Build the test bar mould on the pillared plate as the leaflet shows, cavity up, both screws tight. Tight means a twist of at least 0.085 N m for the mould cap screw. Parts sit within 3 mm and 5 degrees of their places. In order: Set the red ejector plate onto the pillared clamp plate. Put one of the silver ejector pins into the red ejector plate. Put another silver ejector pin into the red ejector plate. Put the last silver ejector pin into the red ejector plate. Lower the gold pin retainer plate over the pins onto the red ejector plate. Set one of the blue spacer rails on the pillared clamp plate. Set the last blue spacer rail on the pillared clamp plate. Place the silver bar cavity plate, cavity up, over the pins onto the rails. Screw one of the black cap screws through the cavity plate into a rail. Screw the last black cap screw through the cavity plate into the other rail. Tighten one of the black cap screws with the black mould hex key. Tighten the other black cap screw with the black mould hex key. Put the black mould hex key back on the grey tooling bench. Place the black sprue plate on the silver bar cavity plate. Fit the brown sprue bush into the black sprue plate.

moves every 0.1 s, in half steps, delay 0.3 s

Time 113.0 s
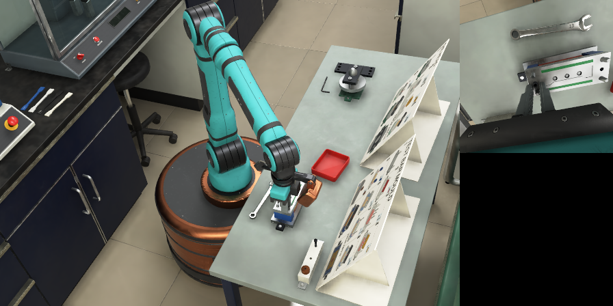C544 R505824527500600500541500591016

R501496478
R528498474
R538498492
R526500510
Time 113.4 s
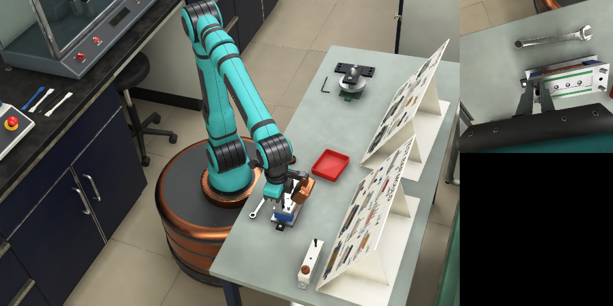C544 R500824527500600500541500591016

R499498527
R472496530
R462496513
R470498492
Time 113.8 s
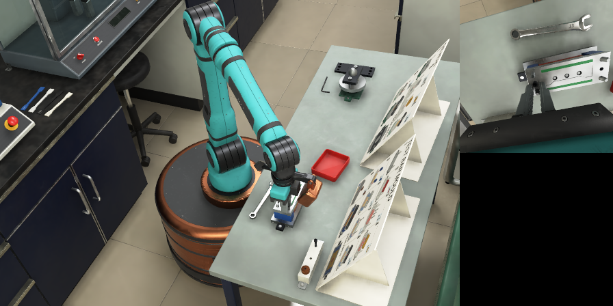C544 R505824527500600500541500591016

R501498478
R528498474
R538500492
R526500510
